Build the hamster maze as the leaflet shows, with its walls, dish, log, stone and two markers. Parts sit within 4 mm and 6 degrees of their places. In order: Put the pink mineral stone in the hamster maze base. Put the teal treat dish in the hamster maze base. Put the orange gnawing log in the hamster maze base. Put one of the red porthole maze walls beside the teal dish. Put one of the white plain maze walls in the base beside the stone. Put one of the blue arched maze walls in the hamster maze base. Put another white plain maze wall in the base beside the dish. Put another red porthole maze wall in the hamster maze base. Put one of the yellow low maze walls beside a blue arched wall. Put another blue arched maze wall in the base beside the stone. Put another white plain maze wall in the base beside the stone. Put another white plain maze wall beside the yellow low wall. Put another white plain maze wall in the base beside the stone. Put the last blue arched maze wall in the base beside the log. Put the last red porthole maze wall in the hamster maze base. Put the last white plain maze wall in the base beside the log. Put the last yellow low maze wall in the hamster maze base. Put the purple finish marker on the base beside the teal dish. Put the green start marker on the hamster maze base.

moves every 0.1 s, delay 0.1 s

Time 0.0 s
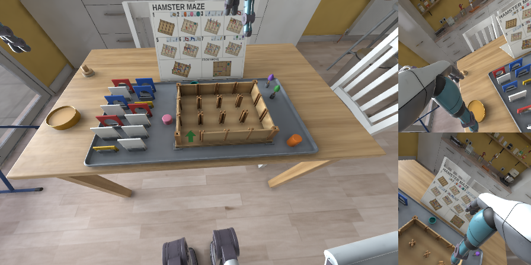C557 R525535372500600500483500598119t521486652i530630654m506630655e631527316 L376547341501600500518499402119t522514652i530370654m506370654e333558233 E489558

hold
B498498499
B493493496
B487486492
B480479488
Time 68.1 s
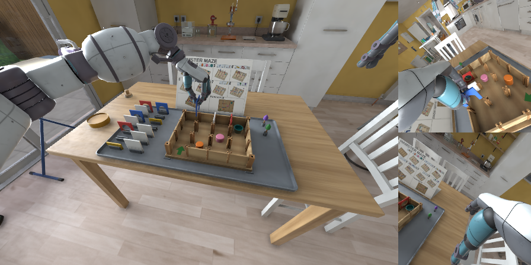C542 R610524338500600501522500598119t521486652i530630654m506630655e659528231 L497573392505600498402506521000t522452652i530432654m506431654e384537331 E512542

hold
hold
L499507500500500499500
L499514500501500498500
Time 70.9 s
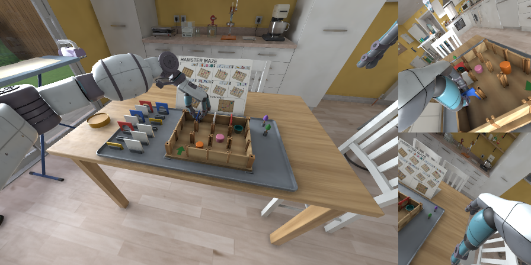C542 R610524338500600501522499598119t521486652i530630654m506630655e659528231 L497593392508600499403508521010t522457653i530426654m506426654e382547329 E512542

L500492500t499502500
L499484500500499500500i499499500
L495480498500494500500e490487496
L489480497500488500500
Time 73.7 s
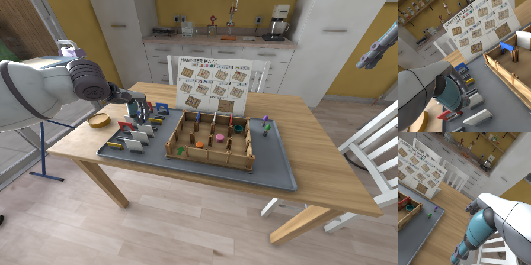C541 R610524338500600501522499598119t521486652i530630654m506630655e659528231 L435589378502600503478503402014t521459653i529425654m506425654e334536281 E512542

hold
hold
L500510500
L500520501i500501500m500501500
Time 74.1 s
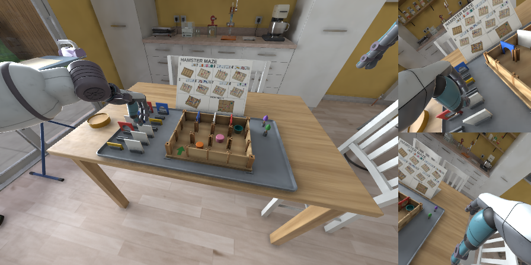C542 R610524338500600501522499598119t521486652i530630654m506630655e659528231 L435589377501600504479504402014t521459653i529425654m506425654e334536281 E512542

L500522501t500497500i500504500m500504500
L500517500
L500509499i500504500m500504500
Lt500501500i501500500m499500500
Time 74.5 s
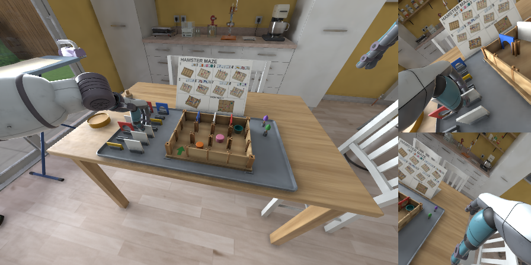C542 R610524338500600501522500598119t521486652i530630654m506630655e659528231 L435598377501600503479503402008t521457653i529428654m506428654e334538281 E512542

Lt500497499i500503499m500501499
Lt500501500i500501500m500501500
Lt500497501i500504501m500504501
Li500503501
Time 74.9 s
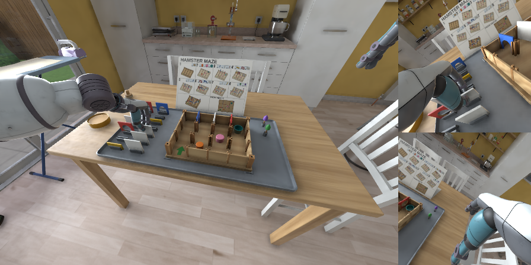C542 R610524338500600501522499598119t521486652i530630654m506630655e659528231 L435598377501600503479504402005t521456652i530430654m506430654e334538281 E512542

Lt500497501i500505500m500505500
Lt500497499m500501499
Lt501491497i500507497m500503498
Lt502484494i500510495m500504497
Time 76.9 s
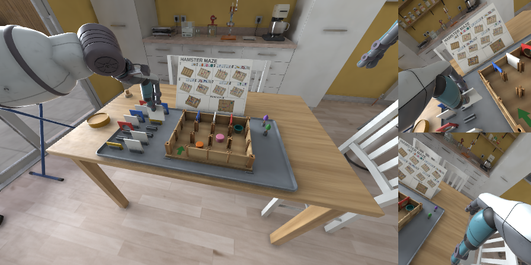C542 R610523338500600500522500598119t521486652i530630654m506630655e659528231 L455570376501600503479504402000t521454653i530434655m506433655e343530295 E512542

L554500497e535496540
L554500498501500500500e536497538
L554500498e540496537
L554500498e541496535
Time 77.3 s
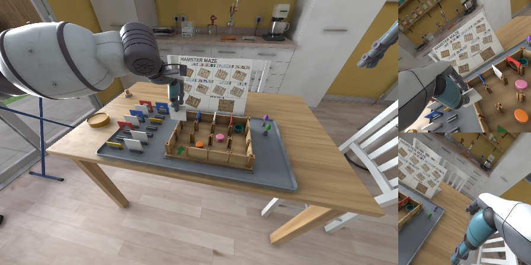C542 R610523338500600500522500598119t521486652i530630654m506630655e659528231 L479570375501600504479504402000t521454653i530434655m506433655e358528312 E512542

L554500497e543495533
L554500497501500500500e545496531
L554499498e547497529
L554500498e550498527
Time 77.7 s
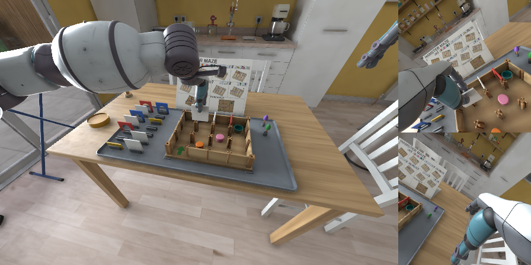C542 R610524338500600500522500598119t521486652i530630654m506630655e659528231 L502570374501600505479505402000t521454653i530434655m506433655e377527327 E512542

L553500498e551498524
L554500498e550497521
L553501497e550497518
L550502497501500499500e549499515
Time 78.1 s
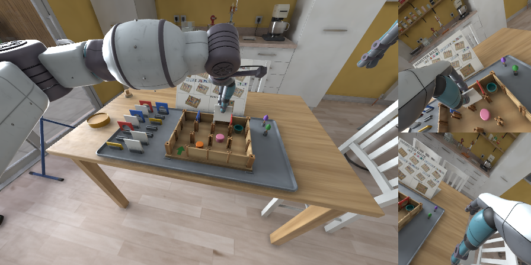C542 R610523338500600500522500598119t521486652i530630654m506630655e659528231 L525570372501600505479505402000t521453653i530434655m506433655e399525337 E512542

L545503498e542499511
L533506499
L520506499
L508506499
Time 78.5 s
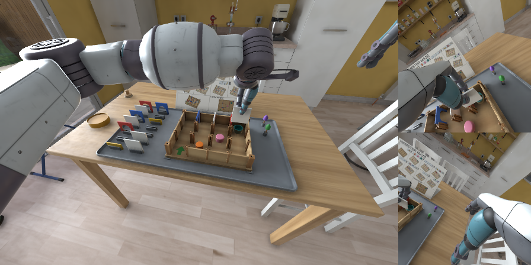C542 R610524338500600500522500598119t521486652i530630654m506630655e659528231 L542572372501600505479505402000t521453653i530434655m506433655e418525342 E512542

L502501500
hold
hold
L500501500501500500500
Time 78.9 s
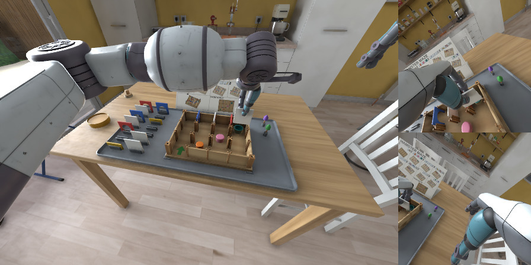C542 R610524338500600501522500598119t521486652i530630654m506630655e659528231 L543573371501600506479506402000t521453653i530434655m506433655e420526343 E512542

L500502500502499500500
L500506500
L500510500
L499512501
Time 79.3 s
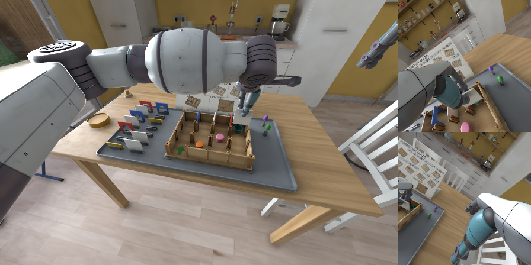C541 R610524338500600501522499598119t521486652i530630654m506630655e659528231 L543575372501600507480507402000t521453653i530434655m506433655e420527343 E512542

L499512501
L500511500
L500509500
L500505500
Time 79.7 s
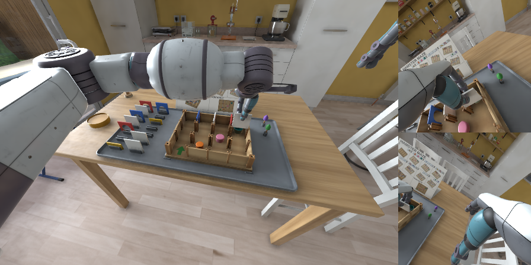C542 R610524338500600501522499598119t521486652i530630654m506630655e659528231 L543580372501600507480507402000t521453653i530434655m506433655e420530343 E512542

hold
hold
L500507500e501499500
L500514500
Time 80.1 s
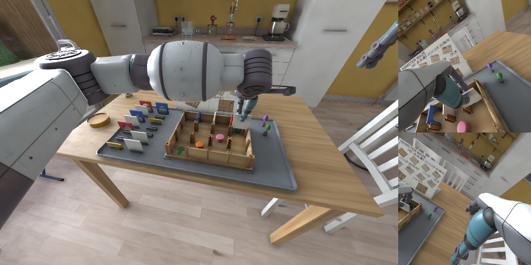C542 R610524338500600501522499598119t521486652i530630654m506630655e659528231 L543581372501600507480507402000t521453653i530434655m506433655e420531343 E512542

L500519500
L500521499
L500519500
L500515500t502487496i500509497m500504498
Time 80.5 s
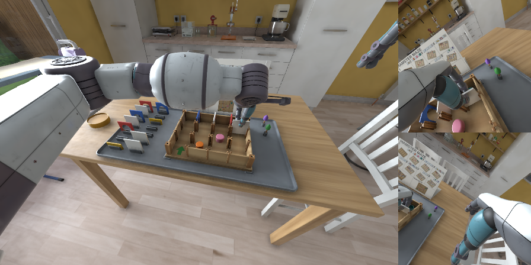C542 R610524338500600501522499598119t521486652i530630654m506630655e659528231 L543589371501600507480507402000t521453653i530434655m506433655e420534343 E512542

L500510500t501496499i500503499m500501499
L500506500t500501500i500499500m500499500
hold
L500500500500500501500t500501500i500499500m500499500
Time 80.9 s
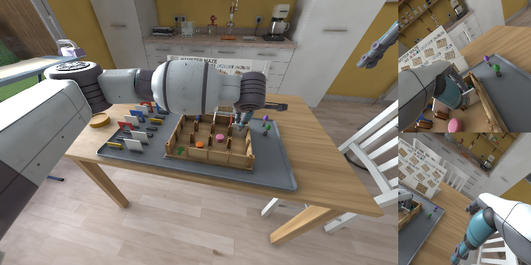C542 R610524338500600501522499598119t521486652i530630654m506630655e659528231 L543593372501600507480507402003t521455653i530433655m506432655e420537343 E512542

Li500499500m500499500e501495500
Lt500502500i500497500m500497500
L500500500t500506500i500492500m500493500
hold
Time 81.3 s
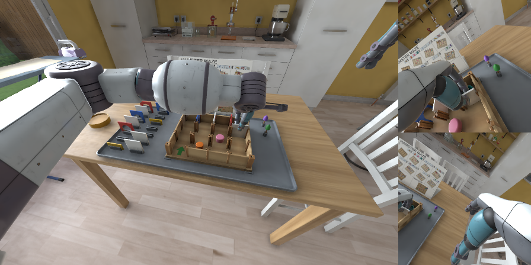C541 R610524338500600501522499598119t521486652i530630654m506630655e659528231 L543593372500600507480507402006t521457653i530430655m506430655e420536343 E512542

Lt500503500i500495500m500496500
L500499500t500499500
L500492500
L499485500
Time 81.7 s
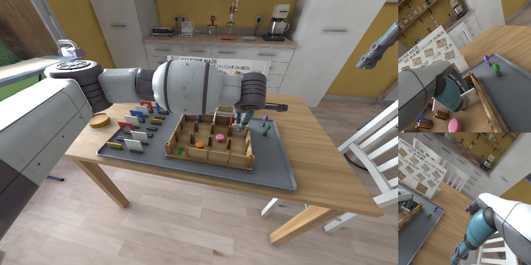C542 R610524338500600501522500598119t521486652i530630654m506630655e659528231 L543593372500600507480507402016t521460653i530424655m506425655e421536343 E512542

L495481502
L488481506i500501500
L475485512e474490495
L464490517e464493492
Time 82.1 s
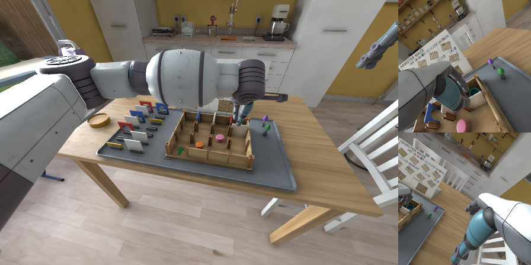C541 R610524338500600501522499598119t521486652i530630654m506630655e659528231 L539585374500600507480507402014t521459653i530425655m506425655e418533343 E512542

L457495520e458497489
L454498522e458500487
L453500523499500500500e457501485
L453500522e457502483
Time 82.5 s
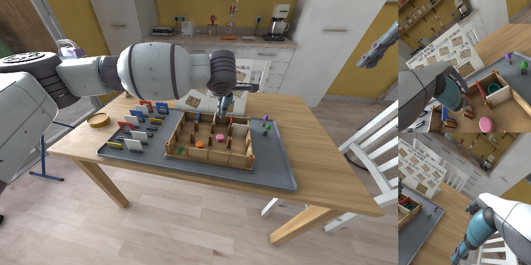C542 R610523338500600501522499598119t521486652i530630654m506630655e659528231 L521583382500600507480507402014t521459653i530425655m506425655e402531338 E512542

L453500522e459501482
L453500522499500500500e463501482
L453500523e464502481
L453500523e467501481
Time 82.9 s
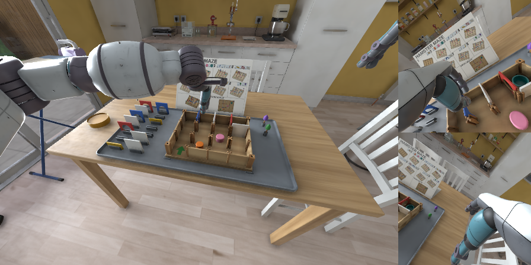C542 R610524338500600501522499598119t521486652i530630654m506630655e659528231 L501583392501600506480506402014t521459653i530425655m506425655e384531331 E512542

L453500522e470501481
L453500522e472502481
L453500523500500500500e472501480
L453501522e475501481
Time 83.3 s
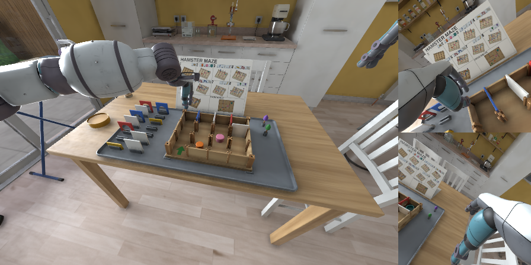C542 R610524338500600501522499598119t521486652i530630654m506630655e659528231 L481583402501600505480505402014t521459653i530425655m506425655e371532323 E512542

L453499523499500500500e479501483
L453500522e481501484
L453500523e483501485
L452500523e483501485
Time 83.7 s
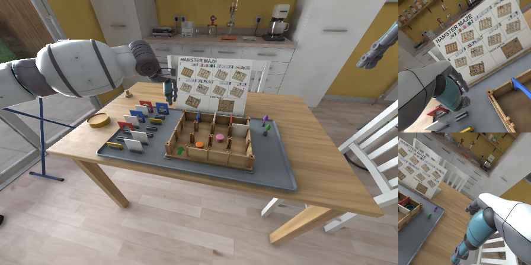C542 R610524338500600501522499598119t521486652i530630654m506630655e659528231 L461583412501600504479504402014t521459653i530425655m506425655e362533316 E512542

L453500523e485501486
L453501522500500500500e487502487
L453500523e489501488
L453503522500500500500e493502493
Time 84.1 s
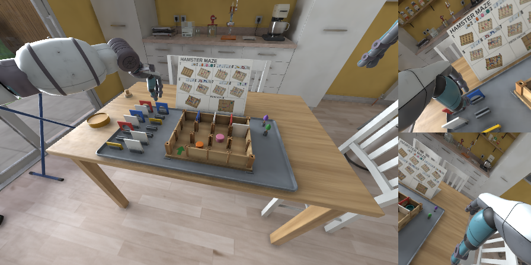C542 R610524338500600501522499598119t521486652i530630654m506630655e659528231 L441583422501600504479504402014t521459653i530425655m506425655e355533310 E512542

L457506520e493502493
L463510517500500500500
L475512512
L486512507500500500500
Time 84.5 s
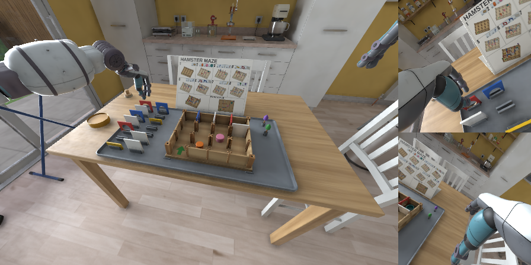C542 R610523338500600501522499598119t521486652i530630654m506630655e659528231 L423586430501600503479503402014t521459653i530425655m506425655e353534307 E512542

L495508503
hold
L500500500
hold
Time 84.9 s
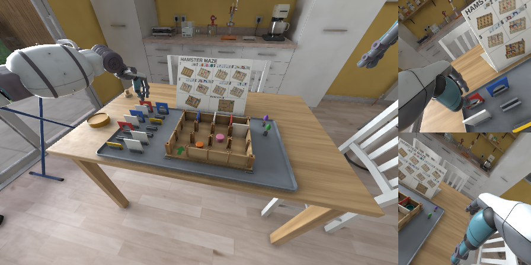C542 R610523338500600501522499598119t521486652i530630654m506630655e659528231 L421589432501600503479503402014t521459653i530425655m506425655e352535307 E512542

L500502500
L500510500
L500519500t500498500i500503500m500502500
L500521500t500497500
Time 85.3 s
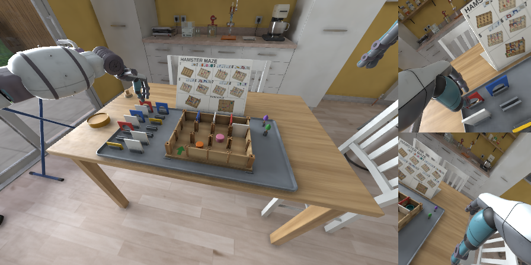C541 R610523338500600501522499598119t521486652i530630654m506630655e659528231 L421591432501600503479503402014t521459653i530425655m506425655e352536307 E512542

L500516500t500495499i500505499m500502499
L500508500t500499500m499502500
L500503500t500499499m500501499
Lt501493498i499505498m500503499
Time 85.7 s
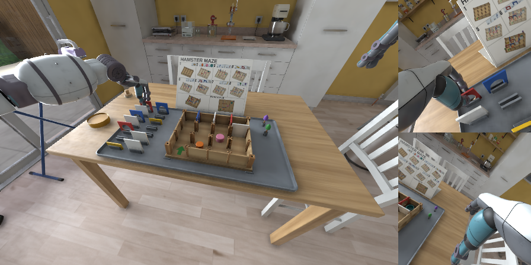C542 R610523338500600501522499598119t521486652i530630654m506630655e659528231 L421597432501600503479503402007t521456653i530430654m506427655e352538307 E512542

Lt500499500i500501500m500502500
Lm500504501
Lt500504501i500498501m500504501
Lm500505500
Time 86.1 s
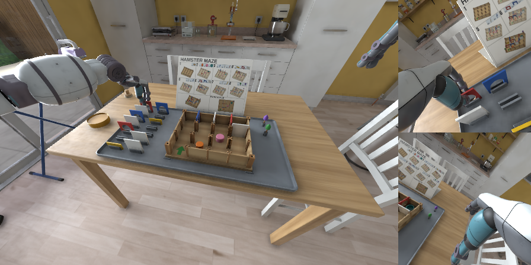C542 R610523338500600501522499598119t521486652i530630654m506630655e659528231 L421597432501600503479503402004t521455653i530431654m506430655e352538307 E512542

Lt500498499i500501499m500501499
Lt501489497i500507498m500502498
Lt501483495i500511496m500503497
Lt501483495i499510496m500506497
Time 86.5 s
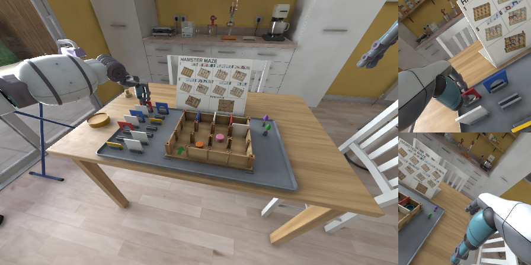C542 R610523338500600501522499598119t521486652i530630654m506630655e659528231 L421597432501600503479503402001t522454652i530432654m506432654e352538307 E512542

Lt501485495
hold
hold
L500492500
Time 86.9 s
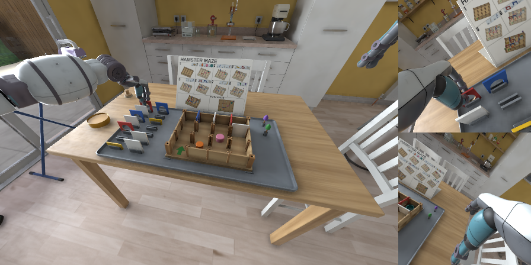C542 R610523338500600501522499598119t521486652i530630654m506630655e659528231 L421597432501600503479503402000t521453652i529433654m505433654e352538307 E512542

L500482500e499491499
L500468499
L502459498
L508457495
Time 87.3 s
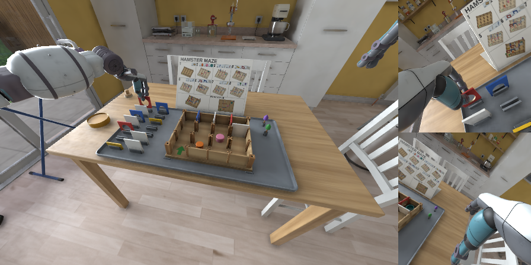C542 R610523338500600501522500598119t521486652i530630654m506630655e659528231 L421587431501600503479504402000t521453652i529432654m505433654e352535307 E512542

L516461491
L527469484e503487503
L536478479e504489504
L542488475500500500500e504493504
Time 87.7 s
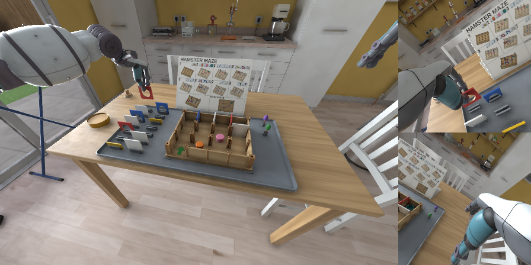C542 R610523338500600501522500598119t521486652i530630654m506630655e659528231 L430572426501600503479504402000t521453652i529432654m505433654e353531307 E512542

L545496473e506497506
L547498472500500500500e507497507
L547500472e509497509
L547500472500500500500e511498511
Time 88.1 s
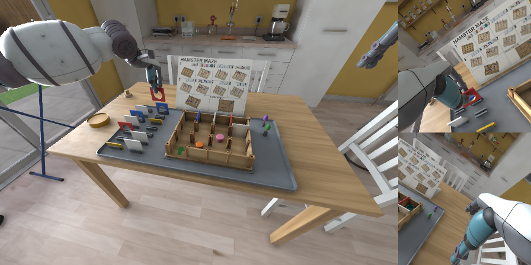C542 R610524338500600501522500598119t521486652i530630654m506630655e659528231 L449570414501600504479504402000t521453652i529432654m505433654e355529309 E512542

L547500472e515498514
L546500472500500500500e515498514
L546499472e517496515
L546500472e520497517
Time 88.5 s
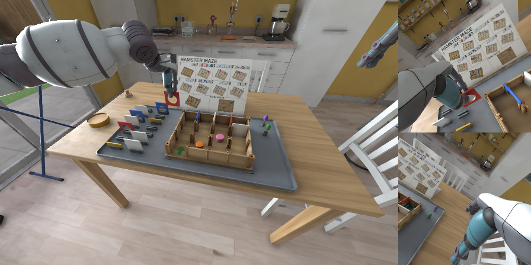C542 R610523338500600500522500598119t521486652i530630654m506630655e659528231 L469570402501600505479505402000t521453652i529432654m505433654e360527315 E512542

L547500472500500500500e524497519
L547501472e525496519
L546500473e529495520
L543502474e529496519
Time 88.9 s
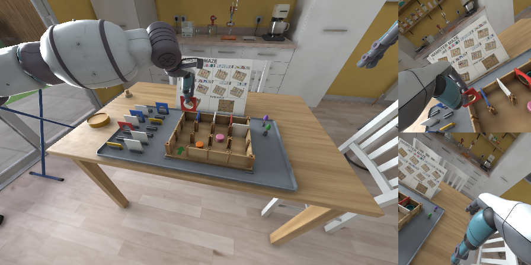C542 R610524338500600500522500598119t521486652i530630654m506630655e659528231 L488570390501600506480506402000t521453652i529432654m505433654e370526322 E512542

L539504477e527497517
L528506483
L518508489
L508505495
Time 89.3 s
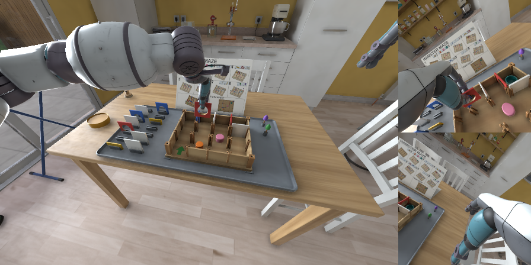C542 R610524338500600501522500598119t521486652i530630654m506630655e659528231 L503572381501600506479506402000t521453652i529432654m505433654e381525329 E512542

hold
hold
Li500510496m501505498
hold
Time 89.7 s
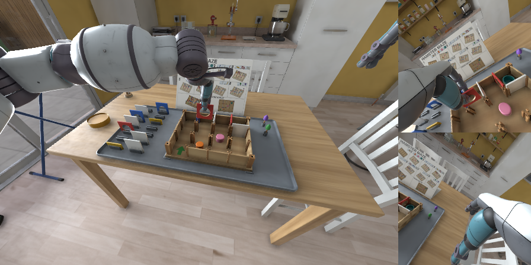C542 R610524338500600501522499598119t521486652i530630654m506630655e659528231 L504573380501600505479506402000t521453652i529432654m505433654e383526330 E512542

L500502500500502499500
L500505500499503499500
L500508500498502499500
L500510501499501499500
